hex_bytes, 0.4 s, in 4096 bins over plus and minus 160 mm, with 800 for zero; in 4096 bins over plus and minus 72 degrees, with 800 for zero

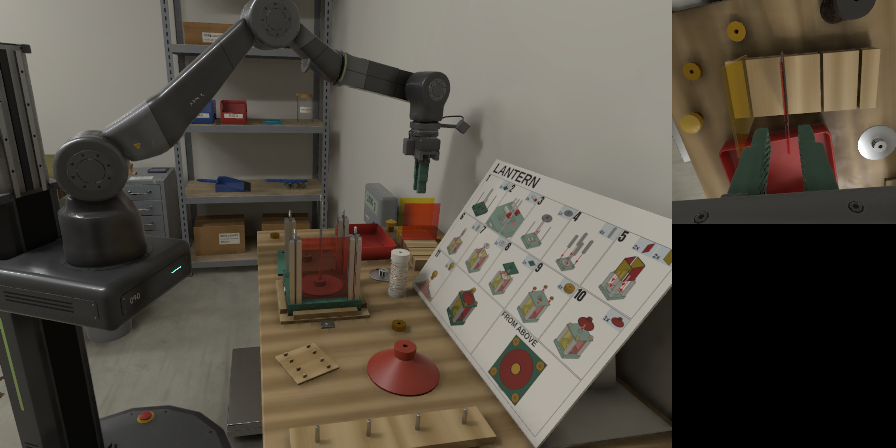R 208 242 1003, 0 100 0, 7 0 -100, 22. Base. Camera 406, 1 32 95, 100 -3 0

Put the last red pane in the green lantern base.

8057FE847800800800CCD800800800
